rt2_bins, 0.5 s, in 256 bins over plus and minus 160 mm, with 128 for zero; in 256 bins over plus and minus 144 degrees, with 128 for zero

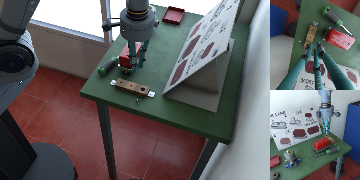R 447 318 95, 0 0 -100, -89 45 0, 19. Camera 660 -262 706, -22 60 -77, 93 36 1

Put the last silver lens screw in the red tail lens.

0 140 101 125 128 128 171 216
